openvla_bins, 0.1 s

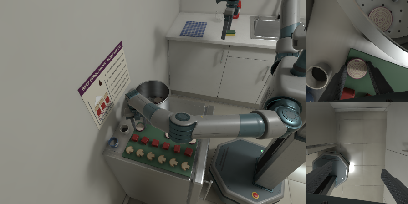R 486 -462 1196, 9 68 73, 48 -67 57, 128. L -81 154 1122, 9 68 72, 98 -18 5, 53. Base. Camera 939, -9 -68 -73

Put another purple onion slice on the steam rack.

128 128 128 128 128 128 255 127 121 120 128 128 128 104 128 128 128
